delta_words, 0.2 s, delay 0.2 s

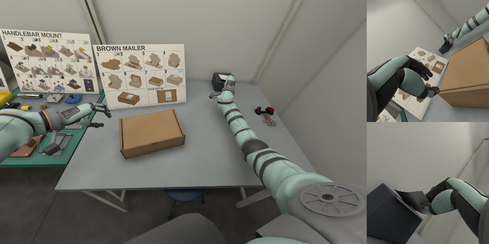R 297 417 695, 32 47 82, 17 -88 44, 0, tips 13 36 104, 17 44 104, 3 46 105. L -254 365 306, 34 87 37, -51 50 -70, 26, tips 13 -20 105, 17 -59 106, 4 -59 105. Base. Head -22 40. Camera 1318, 5 76 65, 100 -7 0

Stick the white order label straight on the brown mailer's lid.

R left 8 up 55 near 12 tipaway 0t501507497i500495498m500498499 L right 0 open 1t500500500i500500500m500500500 B500500500
